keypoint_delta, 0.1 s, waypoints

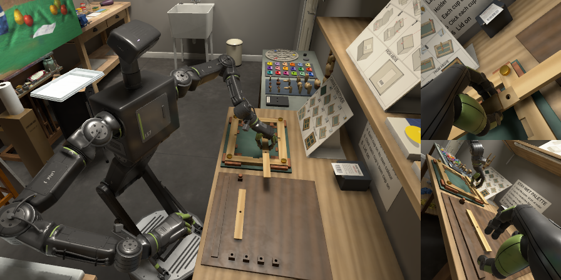R -113 774 521, 34 86 38, 59 -51 63, 36, tips 15 22 124, 24 72 125, 6 72 125, -10 40 66, -22 39 59. L 241 837 1014, 7 100 -3, -99 7 15, 24, tips 15 -28 124, 23 -68 125, 6 -67 125, -10 -42 56, -22 -42 51. Base. Camera 926, -2 61 79, 100 3 0

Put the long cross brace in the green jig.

R500500499497502498502497503t500500500i500500500m500501500r500500500l500500500 L491499563515500498488501502t502475491i499514496m500513495r500499499l501500500 B500501500
